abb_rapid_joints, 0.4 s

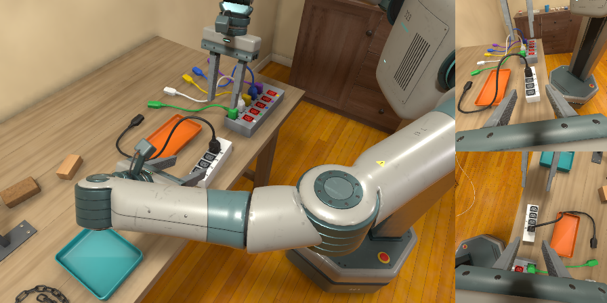R joints 104 14 -94 97 97 -73 21, 592 84 194, 12 24 -96, 89 -46 0, 54. L joints 85 37 -91 48 142 -100 75, 673 256 127, -38 -73 -58, -89 46 0, 72. Torso joints 615. Camera 582 680 661, -1 -67 -75, -100 -1 2
T_ROB_R: MoveAbsJ [104.0,13.6,-93.7,97.5,97.5,-73.4,21.5], vmax, fine, tool0;
T_ROB_R: g_MoveTo 54.3;
T_ROB_L: MoveAbsJ [84.6,37.1,-91.1,47.7,142.2,-99.9,75.3], vmax, fine, tool0;
T_ROB_L: g_MoveTo 71.8;
Set_torso [615.4];

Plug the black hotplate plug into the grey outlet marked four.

Stop;
